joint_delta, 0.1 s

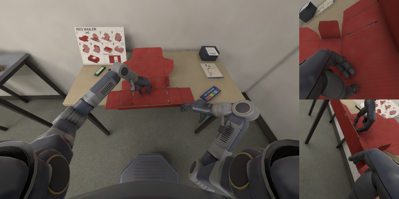R joints 31 8 3 117 50 -112 -63, 364 -228 789, 9 12 -99, 58 80 15, 96, tips 15 -12 123, 23 105 125, 6 106 125, -10 40 66, -21 39 59. L joints 26 54 -64 78 64 -72 -28, 535 34 778, -1 3 -100, -41 91 3, 20, tips 15 -30 125, 24 -64 125, 6 -64 125, -10 -40 66, -21 -39 59. Torso joints 468. Base. Head 0 55. Camera 102 0 1318, 57 0 -82, 0 -100 0

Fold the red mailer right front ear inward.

R498499499499498503500500t500500500i500502499m500500500r500500499l500500500 L497496492492492501500504t500500500i501490502m500501500r500500500l500500500
